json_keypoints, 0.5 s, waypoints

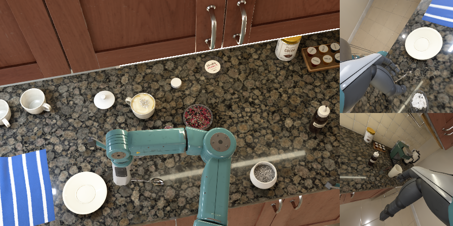R 463 1 286, 0 0 -100, 100 0 0, 96, tips 15 -12 123, 21 106 124, 4 106 125. L 187 616 124, 48 26 -84, 71 46 54, 42, tips 15 -18 124, 21 -75 125, 4 -75 125. Camera -174 126 1579, 37 29 -88, 57 -82 -4
{"right": {"points": [463.1, 1.4, 405.8, 405.1, 1.4, 285.8, 521.1, 1.4, 285.8], "thumb": [15.0, -12.0, 123.1], "index": [21.2, 105.6, 124.3], "middle": [4.0, 106.3, 125.3]}, "left": {"points": [130.2, 584.9, 225.2, 209.2, 629.8, 141.0, 165.7, 601.7, 107.7], "thumb": [15.0, -18.4, 124.1], "index": [21.3, -75.1, 125.1], "middle": [3.8, -75.0, 125.1]}}

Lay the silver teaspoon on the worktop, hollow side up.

{"right": {"points": [463.1, 1.5, 405.8, 405.1, 1.5, 285.8, 521.1, 1.5, 285.8]}, "left": {"points": [139.5, 559.0, 257.0, 218.7, 603.9, 172.9, 175.1, 575.7, 139.5], "thumb": [15.1, -18.5, 124.1], "index": [21.4, -75.4, 125.2], "middle": [3.7, -74.8, 125.1]}}
